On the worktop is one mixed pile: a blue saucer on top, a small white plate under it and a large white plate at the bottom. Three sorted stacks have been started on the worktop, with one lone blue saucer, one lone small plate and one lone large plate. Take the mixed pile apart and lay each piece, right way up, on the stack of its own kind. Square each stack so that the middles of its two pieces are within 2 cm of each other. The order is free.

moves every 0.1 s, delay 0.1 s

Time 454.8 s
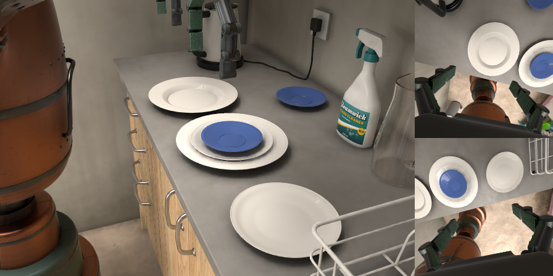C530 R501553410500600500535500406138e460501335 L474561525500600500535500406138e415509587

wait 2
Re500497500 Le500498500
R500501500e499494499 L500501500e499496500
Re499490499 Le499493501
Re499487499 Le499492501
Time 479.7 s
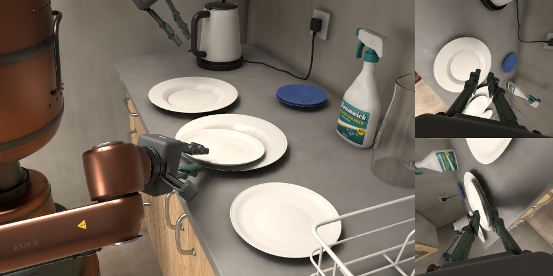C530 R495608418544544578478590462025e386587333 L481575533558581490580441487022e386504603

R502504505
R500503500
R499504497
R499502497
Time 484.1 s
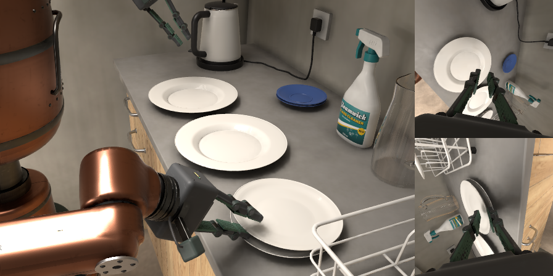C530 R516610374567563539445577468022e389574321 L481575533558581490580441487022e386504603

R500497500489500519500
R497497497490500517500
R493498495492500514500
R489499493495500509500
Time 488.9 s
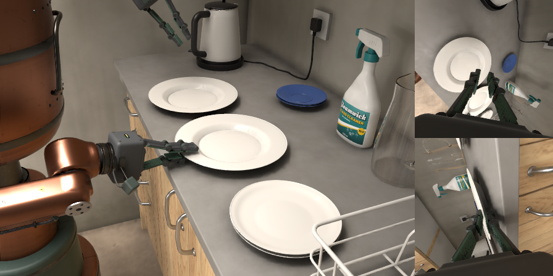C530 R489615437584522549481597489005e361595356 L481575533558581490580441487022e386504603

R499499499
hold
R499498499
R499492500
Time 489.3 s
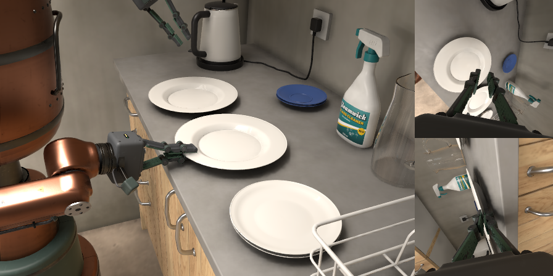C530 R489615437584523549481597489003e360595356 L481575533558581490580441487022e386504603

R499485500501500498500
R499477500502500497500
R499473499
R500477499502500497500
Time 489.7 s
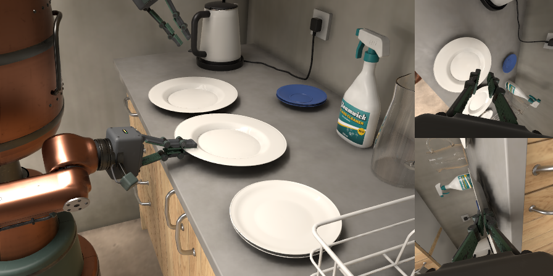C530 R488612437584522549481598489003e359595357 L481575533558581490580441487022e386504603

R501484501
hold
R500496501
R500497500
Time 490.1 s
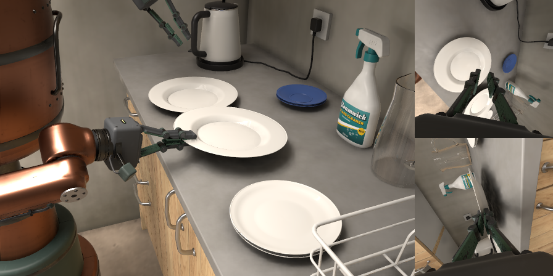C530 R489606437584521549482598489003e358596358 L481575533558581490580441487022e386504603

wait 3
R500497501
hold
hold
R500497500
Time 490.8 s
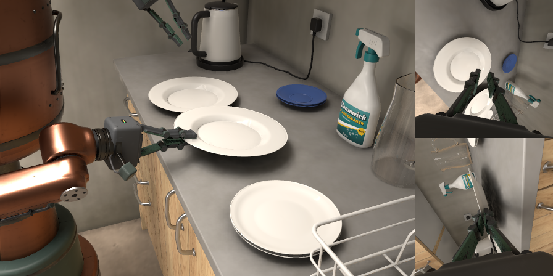C530 R489606437584521550482598489003e358596359 L481575533558581490580441487022e386504603

hold
hold
R497487512501496498500
R494477525501492498500
R490474543502488497500
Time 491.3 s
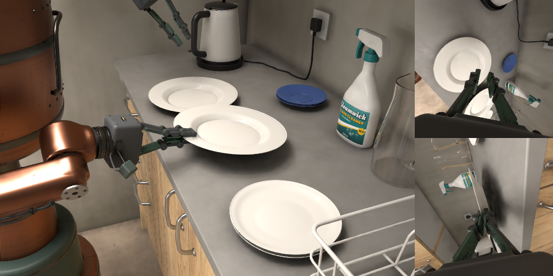C530 R488604439583522552482598489003e359596359 L481575533558581490580441487022e386504603

R488482553503486496500
R486491561503485496500
R485497563502484497500
R484500564502484498500
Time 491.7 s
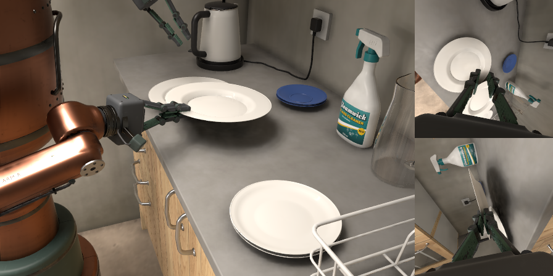C530 R485598455575520564485598487003e368600359 L481575533558581490580441487022e386504603

R484500565502484498500
R485502564502484498500
R486502560502485498500e542511515
R487506551502487498500e539507511
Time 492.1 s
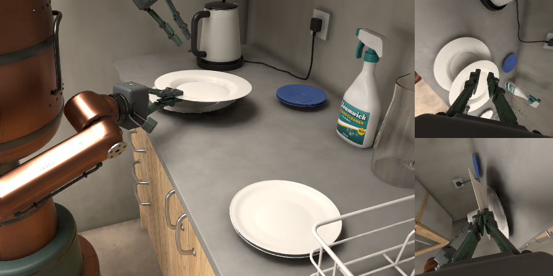C530 R479599481559519579489598485003e382605363 L481575533558581490580441487022e386504603

R489510540502490499500e534504506
R493517526502494499500e526500499
R496522514501497499500e517499495
R499524505e512497492
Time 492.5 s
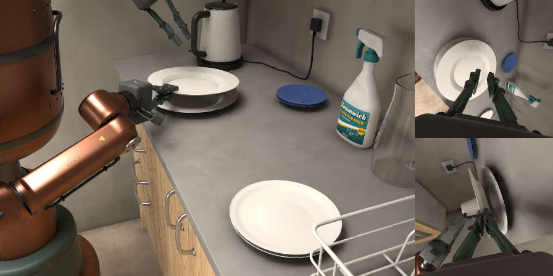C530 R476602494549519585491598483003e394607367 L481575533558581490580441487022e386504603

R499522501501500500500e510497490
R499514500e510497491
Re507497494
hold
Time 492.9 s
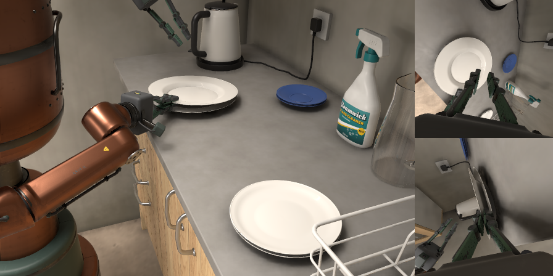C530 R475611495549519585490598483003e397607366 L481575533558581490580441487022e386504603

R500500500501500499500
hold
hold
R500493503495500503522e488506518
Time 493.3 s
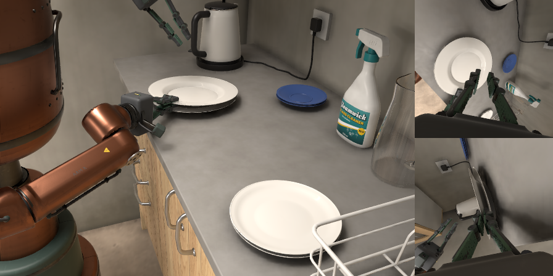C530 R476611495549519585491598483003e397606365 L481575533558581490580441487022e386504603

R501487504490500506500e480511536
R502487504485500509500e481513549
R502494503482500510500
R502498502481500511500
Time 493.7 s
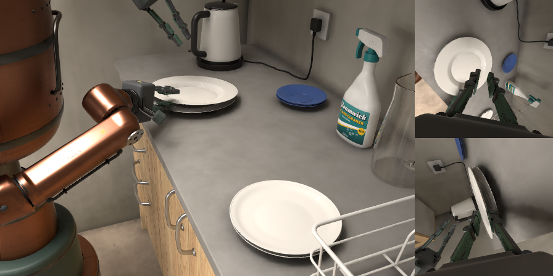C530 R476608496547530583485595474021e392609374 L481575533558581490580441487022e386504603

R502499501480500511500
R501499500480501511500
R500498499480501511500e534501541
R497499495481500511500
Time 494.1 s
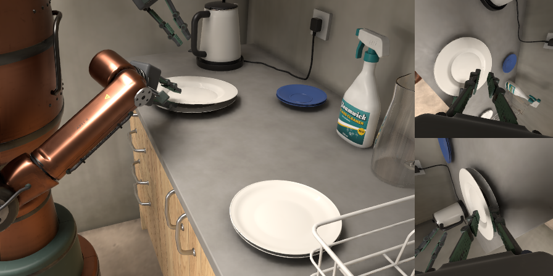C530 R476607496540557571472582450028e398611389 L481575533558581490580441487022e386504603

R495498490484500509500e537497519
R492498485488500507500e536496500
R491497482491500504500e533495485
R490497481495500503500e525495477
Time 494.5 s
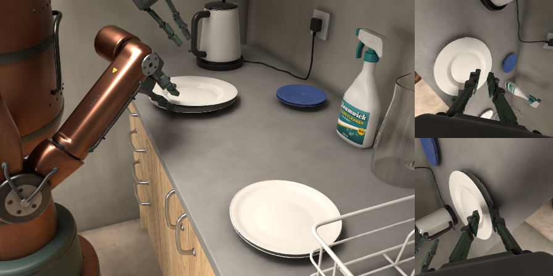C530 R475607494534572560464569437028e410611397 L481575533558581490580441487022e386504603

R489495481498500501527e515496476
R487485477e518494473
R485472474e531489471
R487459475e553481473
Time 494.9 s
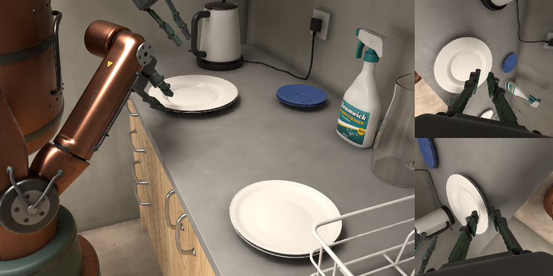C530 R471605487533575557463566435034e417609388 L481575533558581490580441487022e386504603

R489453480e567473479
R492456485e570468487
R494463490e561468492
R496477494e540477497
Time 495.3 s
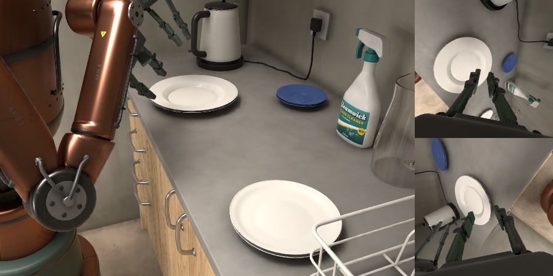C530 R466588479533575557463566435055e437601379 L481575533558581490580441487022e386504603

Re519488499
R499497499
hold
hold
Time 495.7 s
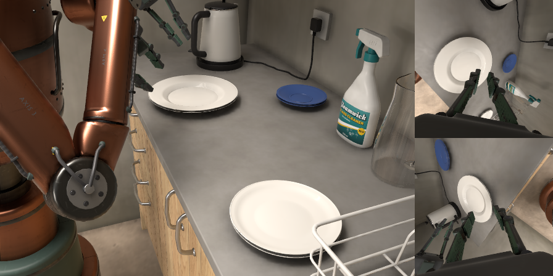C530 R465583478533575557463566435055e447596378 L481575533558581490580441487022e386504603

hold
hold
hold
R500500500
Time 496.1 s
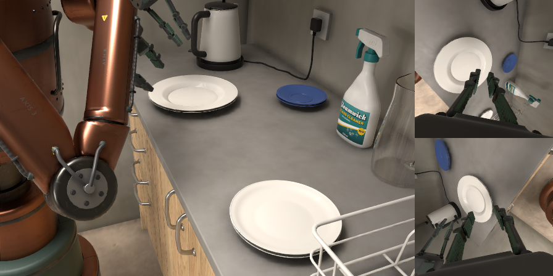C530 R465583478533575557463566435055e447596378 L481575533558581490580441487022e386504603

hold
hold
hold
hold
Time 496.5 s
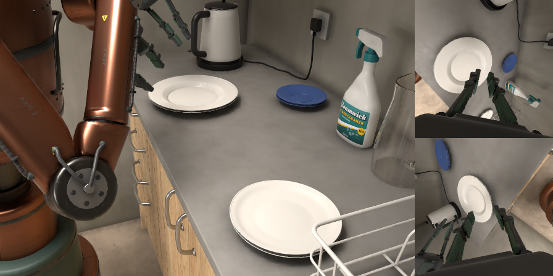C530 R465583478533575557463566435055e447596378 L481575533558581490580441487022e386504603

done
